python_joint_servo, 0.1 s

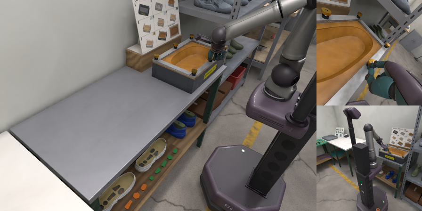R joints -63 11 -40 117 -33 64 115, 408 40 951, 0 0 -100, 25 -97 0, 0, tips 33 78 95, 31 106 123, 5 40 64, -10 38 58, -22 38 54. Torso joints 600. Base. Camera 57 1066 1509, 42 -64 -64, -81 -59 7
arm.servo_j([-1.092, 0.191, -0.707, 2.045, -0.584, 1.120, 2.008])
arm.gripper.move(0.000)
arm.move_thumb(0.033, 0.078, 0.095)
arm.move_index(0.031, 0.106, 0.123)
arm.move_middle(0.005, 0.040, 0.064)
arm.move_ring(-0.010, 0.038, 0.058)
arm.move_little(-0.022, 0.038, 0.054)
torso.move(0.600)
base.move(0.000, 0.000, 0.000)

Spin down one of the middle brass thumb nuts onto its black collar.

arm.servo_j([-1.071, 0.231, -0.734, 2.011, -0.560, 1.088, 1.953])
arm.move_index(0.033, 0.108, 0.122)
arm.move_ring(-0.010, 0.038, 0.059)
